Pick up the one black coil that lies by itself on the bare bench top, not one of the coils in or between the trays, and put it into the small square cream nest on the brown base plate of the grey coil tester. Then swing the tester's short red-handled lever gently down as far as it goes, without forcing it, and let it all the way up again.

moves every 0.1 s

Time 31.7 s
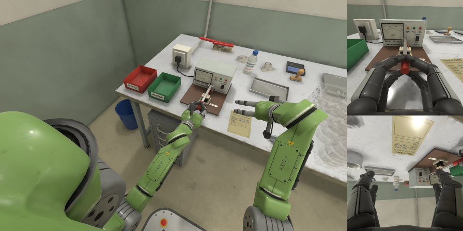C550 R587614353511567574401500515126t518426647i518574646m482574647r482426647e562625254 L535636378547519586588500452000t519506647i518494647m482494647r482505647e461640262

hold
L499500499501500499500
hold
L500501500
L500501500
L499501500
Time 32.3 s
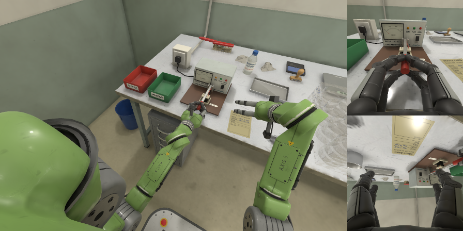C550 R587614353511567574401500515126t518426647i518574646m482574647r482426647e562625254 L535637378547518586588500452000t519506647i518494647m482494647r482505647e460640262

L499501500
L500501500t500492497i500511495m500511495r500489495
Lt500491496i500513494m500513494r500487494
Lt500490495i500514493m500514493r500486493
Lt500489494i500516492m500516492r500484492
Lt500488494i500517491m500518491r500483491
hold
L500500499501500500500
L500501499
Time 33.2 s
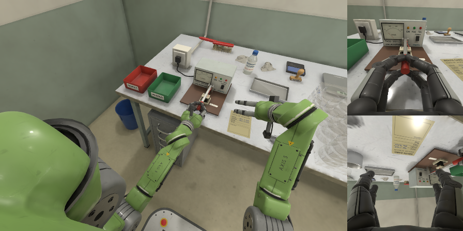C550 R587614353511567574401500515126t518426647i518574646m482574647r482426647e562625254 L535637378547518586588500452000t519505646i518494646m482494646r482505647e460640262

hold
L500502499500500499500
hold
hold
L500499499499500501500
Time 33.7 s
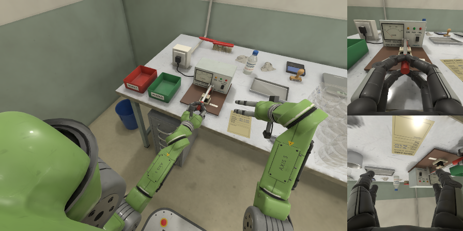C550 R587614353511567574401500515126t518426647i518574646m482574647r482426647e562625254 L535637378547517587588500452000t519505646i518494646m482494646r482505647e460640262

L500496499498500502500
L500493499497500502500
L500490500496500502500
L500490500496500502500
L501489500496500502500
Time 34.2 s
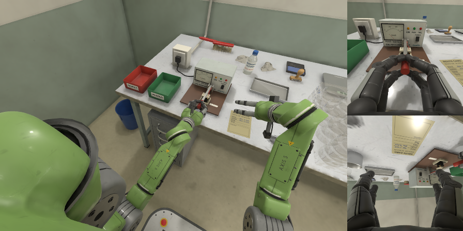C550 R587614353511567574401500515126t518426647i518574646m482574647r482426647e562625254 L535634378546523586588500452000t519505646i518494646m482494646r482505647e462639264

L501487499495500502500
L501486499495500503500
L501485500495500503500t500490495i500515493m500515493r500485493
L500483501494500503500t500494497i500510496m500510496r500490496
L500483502494500503500t500495498i500508497m500508497r500492497
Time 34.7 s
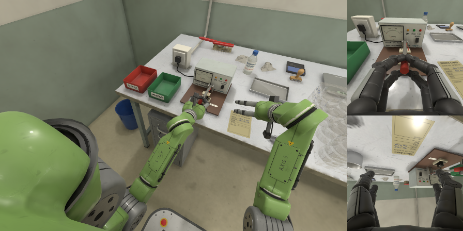C550 R587614353511567574401500515126t518426647i518574646m482574647r482426647e561625253 L535627378545534583588500452000t519505646i518494646m482494647r482505647e465636269

L501484502494500503500t500494497i500510495m500510495r500490495
L502484503493500503500t500495498i500509496m500509496r500491496
L502483505493500503500
L502484506493500504500t500494497
L503484506493500504500t500492497i500511495m500511495r500489495
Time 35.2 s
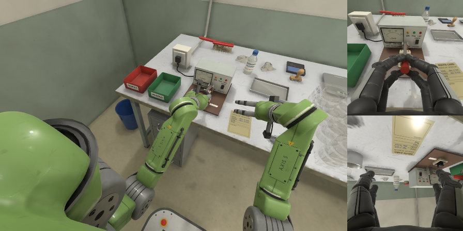C550 R587614353511567574401500515126t518426647i518574646m482574647r482426647e561625253 L536619381542547578588500452000t519506647i518494647m482494647r482506647e472630278

L503483506493500503500t500494497i500509496m500509496r500491496
L502483506493500504500
L502484506493500504500
L503485507493500503500
L504485508493500503500
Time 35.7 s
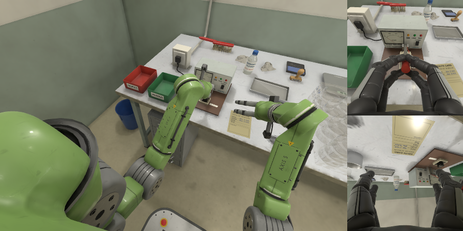C550 R587614353511567574401500515126t518426647i518574646m482574647r482426647e561625253 L538611384539559571588500452000t519506647i518494647m482494647r482506647e479621289

L505484508493500504500
L506486507494500504500
L506488507494500503500
L505488508493500503500
L505488510494500503500
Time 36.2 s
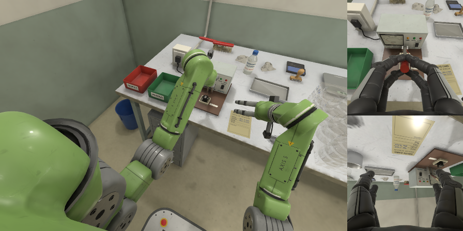C550 R587614353511567574401500515126t518426647i518574646m482574647r482426647e561625253 L541605388534569564588500452000t519506646i518494647m482494647r482506647e486609300

L505489510494500503500t500493497i500510495m500510495r500490495
L504490510494500503500t500492497i500512495m500512495r500488495
L504490510495500503500t500493497i500510495m500510495r500490495
L505491509495500503500t500494497i500508496m500508496r500491496
L505492508496500502500
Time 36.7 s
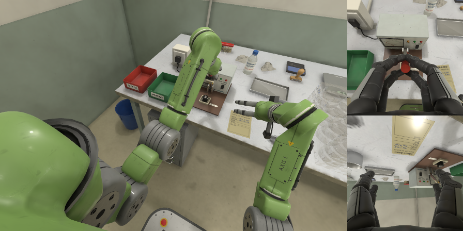C550 R586614353511567574401500515126t518426647i518574646m482574647r482426647e561625253 L544600395529579554588500453000t519505647i518494646m482494647r482505647e492597309

L504493507496500502500
L503493506496500502500i500509497
L503494506497500502500
L503495505497500501500
L503495503498500501500
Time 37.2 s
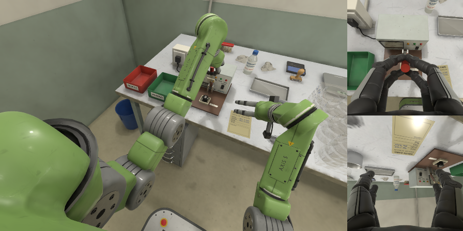C550 R586614352511567574401500515126t518426647i518574646m482574647r482426647e561625253 L546597399526583548588500453000t519505646i518494647m482494647r482505647e495589315

hold
L500498499500500500500i500510496m500510496
Lt500493497i500511495m500511495r500489495
Lt500491496i500513494m500513494r500487494
hold
Lt500499498i500504497m500505497r500496497
Lt500514501i500488500m500488500r500513500
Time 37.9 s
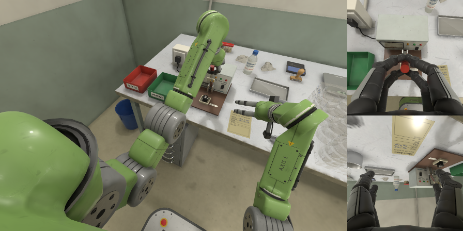C550 R586614352511567574401500515126t518426647i518574646m482574647r482426647e561625253 L546596399526584548588500453000t519507646i518494646m482494646r482506647e496587315

Lt500521500i500477500m500477500r500524500
Lt500522501i500476501m500477501r500524501
Lr500516500
Lm500493500
hold
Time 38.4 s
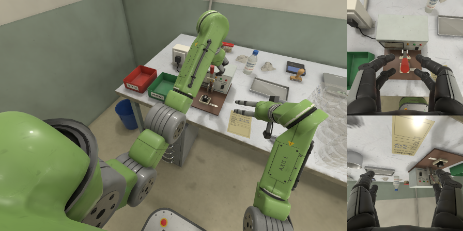C550 R586614352511567574401500515126t518426647i518574646m482574647r482426647e561625253 L546596399526584548588500453045t519530647i518470647m482470647r482530647e496587315

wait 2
L499498499t500502500i500498500m500498500r500502500
L499493497t500503500i500497500m500497500r500503500
L498486494t500502500i500498500m500498500r500502500
L497480492t500506500i500494500m500493500r500507500
L495477492t500502500i500498500m500498500r500502500
